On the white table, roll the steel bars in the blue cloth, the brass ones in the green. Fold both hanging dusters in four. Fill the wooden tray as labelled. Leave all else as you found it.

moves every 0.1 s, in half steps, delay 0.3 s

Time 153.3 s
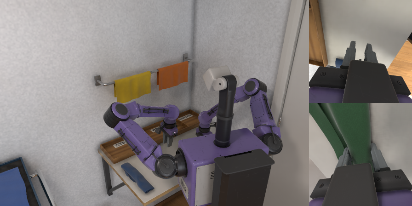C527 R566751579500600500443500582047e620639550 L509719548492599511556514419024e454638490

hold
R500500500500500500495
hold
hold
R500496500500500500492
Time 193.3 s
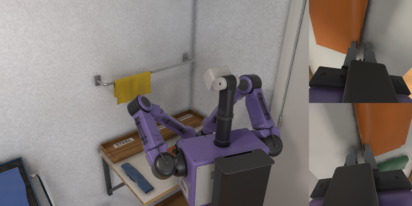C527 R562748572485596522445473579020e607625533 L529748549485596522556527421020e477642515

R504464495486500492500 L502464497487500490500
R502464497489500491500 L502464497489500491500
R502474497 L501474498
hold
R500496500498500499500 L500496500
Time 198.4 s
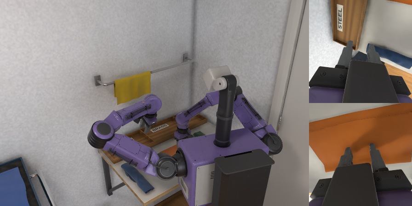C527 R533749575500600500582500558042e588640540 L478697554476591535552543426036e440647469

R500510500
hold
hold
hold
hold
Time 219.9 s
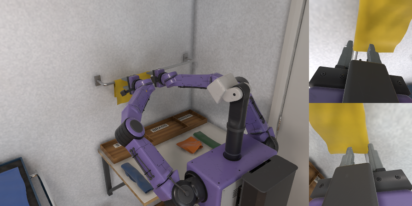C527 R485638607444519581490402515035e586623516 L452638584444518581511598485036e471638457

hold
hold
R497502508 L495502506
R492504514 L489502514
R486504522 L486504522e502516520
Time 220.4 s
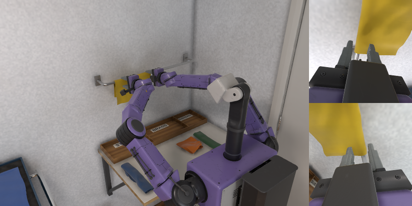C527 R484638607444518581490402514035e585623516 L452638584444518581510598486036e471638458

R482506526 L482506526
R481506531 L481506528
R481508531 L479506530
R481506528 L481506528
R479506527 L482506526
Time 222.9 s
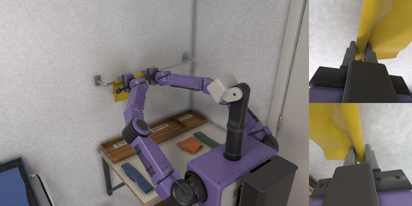C527 R477640618444518581490402514021e578634527 L445640595444517581510599486021e475645468

R500502500500500500497 L500500500
L500502500500500500497
hold
hold
hold
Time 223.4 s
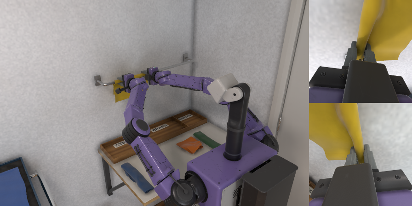C527 R477640618444517581490401514018e578634527 L445640595444517581510599486019e475645468

hold
R501502498 L501502498
R504502495 L502500497
R505502494 L504500495
R506500492 L505500494
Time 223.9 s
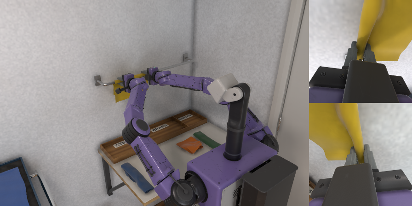C527 R477640618444517581490401514018e578634527 L445640595444517581510599486019e475645468

R506500492e511492499 L506500492
R506500492 L506500492
R506500492 L506500492
R506500489 L506500492
R506500489 L507500491
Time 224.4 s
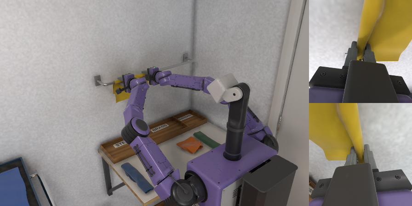C527 R478639617444517581490401514018e579632526 L445639594443517581510599486019e474644466

R506500489 L507500491
R505500491 L506500492
R506500489 L506500492
R506500489 L506500492
R506500489 L507500491
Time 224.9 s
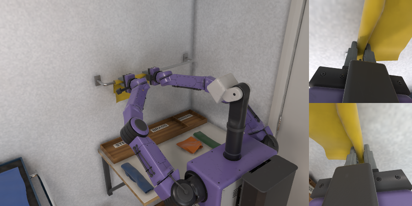C527 R479639616444517581490401514018e580630525 L446639592444517581510599486018e474643465

R506500492 L506500492e492502494
R504502495498500499497 L505500494500500500497
R505500497 L504500495
R505500494500500500497 L505498494
R506498492 L505496494
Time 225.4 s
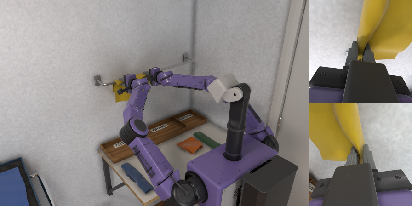C527 R480639614444517581490401514014e581629523 L447639591444517581510598486016e473642464

R505498494500500500497 L505496494
R503498492 L505498494500500500497
R505498494500500500497 L505498494
L504500495500500500497
hold
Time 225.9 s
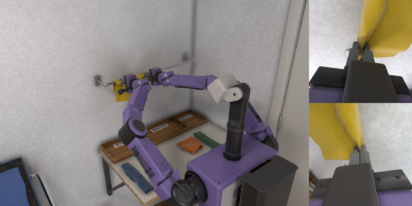C527 R481639613444517581490402514006e582627522 L448639589443517581510599486011e472642462

L501500498498500499497
hold
R500500500500500500507
hold
hold
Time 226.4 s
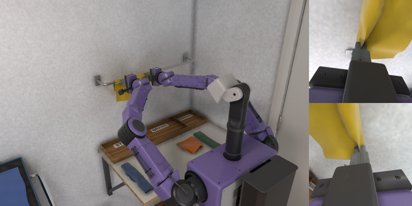C527 R482639612444517581490401514002e582627521 L449639589444518581510598486002e472641462

L500500500500500500507
hold
hold
hold
hold
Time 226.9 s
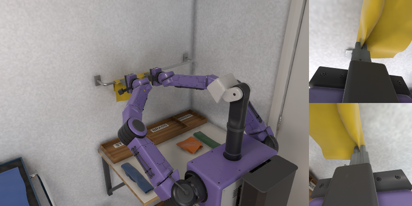C527 R482639612444517581490401514003e582627521 L449639589444518581510598485003e472641462

R504494495497500498492 L504494495498500499492
R506488489494500498500 L507488491495500496500
R511482486491500495500 L511482486494500495500
R514482483492500494500 L514482483491500495500
R515484481492500494500 L513484480491500495500
R514488478492500494500 L514486478491500495500
R516490477491500495500 L516490477491500493500
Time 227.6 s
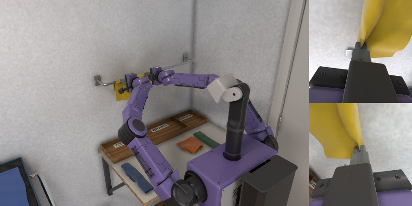C527 R482637611444521580488402517002e585626522 L450637588444521580512598483002e472640461

R518492474491500493500 L517492475491500493500
R521494470491500493500 L519494472491500493500
R522496469491500493500 L521496470491500493500
R522498469488498493500 L522498469491500493500
R524502466486500492500 L523500467487500490500e495492483
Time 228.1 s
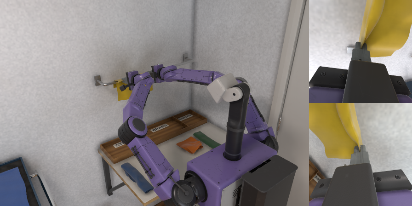C527 R486635606445528579484404523002e590623522 L453635583445528579516596477002e473637458

R528506461480500487500 L526506460481500488500e497492485
R534512453475500483500 L533512452475500483500e498492486
R535516449470500479500 L536516447470500479500e503488487
R536520447469500478500 L538520448469500478500e505488491
R533530452467500477500 L533530455467500477500e507492498
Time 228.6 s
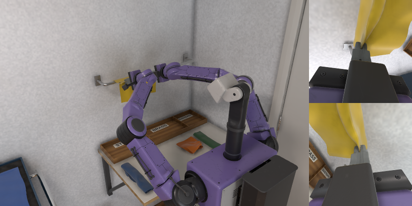C527 R491635599447539576478408532002e596621521 L458635576447539576522592468002e472635454

R528542461467498477500 L528544461466500478500e505498504
R522566469467500477500 L522566469466500478500e499506507
R518588474467500477500 L519588472467500477500e493512509
R517612475466500476500 L517610475466500476500e487520510
R516626477466500476500 L516624477466500476500e483526512
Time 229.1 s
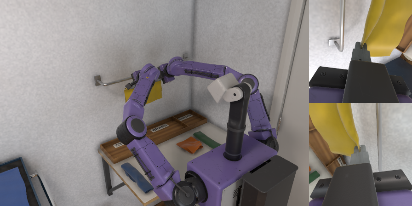C527 R498640589454561564465421550002e600621523 L465640566455561565535579450002e472634453

R513630480466500476500 L513630480464500477500e482530519
R512628484466500476500 L511628483466500476500e484532523
R509622489469500478500 L507622491469500478500e485536526
R504618495474500482500 L504618495474500482500e486538527
R500616500477500484500 L500616500477500484500e488542531
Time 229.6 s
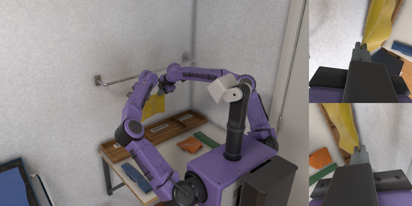C527 R501666584468583546452444568002e597625529 L468666561468583546547556432002e469639456

R498616503478500486500 L499616502478500486500e491544531
R498614503478500486500 L496614505478500486500e494546533
R496612505480500484500 L496612505478500486500e497548536
R496610505477500484500 L496610505478500483500e500550538
R498606503477500484500 L498604503478500483500e503552538
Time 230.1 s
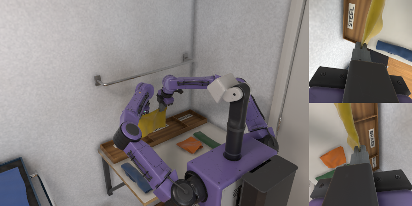C527 R501691584479593530447463576002e591633536 L468691561479593530553537424002e467647462

R500594500481500488500 L500594500481500485500e501548531
R502582497487500490500 L502584497486500492500e498540522
R504568495 L505570494e493530509
R505562491497500498500 L507562491497500498500
R508558486 L509556489
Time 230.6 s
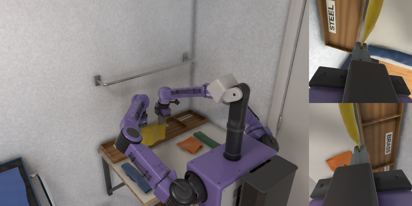C527 R501712584489598516444480580002e583644542 L468712562489598516556519420002e467657469

R512556484502500501500 L510558485500500500500
R517556478 L514556478502500501500
R521554473503500502500 L519554472503500502500
R522550469505500504500 L523550467505500504500
R523546467 L523546467506500502500e477504477
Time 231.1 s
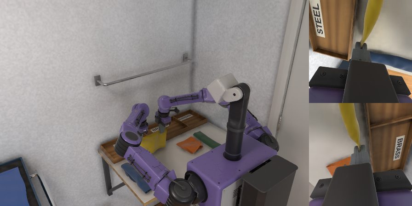C527 R503724582489598515444481581002e583646543 L470724559489598515556518419002e464661468

R523544467505500504500 L523544467506500502500e479506478
R520542468 L522542469504500501500e480506480
R522540469505500504500e510488497 L522540469503500502500e485502483
R522536469 L522536469503500502500e488498483
R523534467505500504500 L523534467505500504500e490500487
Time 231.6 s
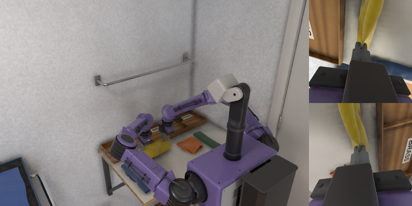C527 R507733576487597518444478580002e586643542 L474733553487597519556522420002e460661463

R522530469 L522530469505500504500e490500484
R522528469505500504500 L522528469505500504500
R522528469 L520528468
R522526469505500504500 L521526470503500502500
R522524469 L521524470503500502500
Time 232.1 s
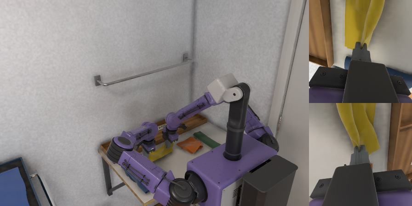C527 R511741570485597521445474579002e587641541 L478741547485596522555526421002e458661460

R519520472504500501500 L519520472505500504500
R519518472504500501500 L519518472
R518516474 L519514472
R520514475502500501500 L518514474e495500493
R518512474 L518512474e493502492
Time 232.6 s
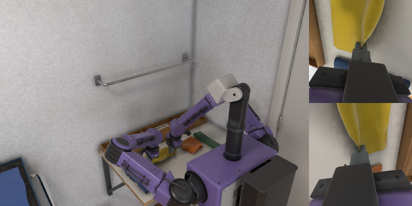C527 R516746563483596524445471578002e586637537 L483746541483595524555530422002e457660458

R518510474 L517512475500500500500
R518508474 L517508475
R517506478 L516506477
R512504484 L514506483
hold
